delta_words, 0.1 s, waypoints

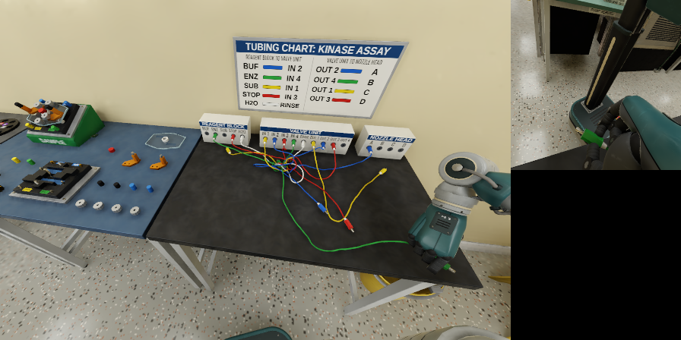R 415 469 150, 25 95 -18, -74 7 -67, 1, tips 19 35 107, 18 58 107, 6 45 62, -11 43 55, -22 42 50. Base. Head -12 46. Camera 537, 0 72 69, 100 0 0

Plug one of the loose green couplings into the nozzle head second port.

R right 13 down 5 away 18 ccw 16 close 1t501509495i502491495m500500501r501500500l501500500 B500500500 E498500
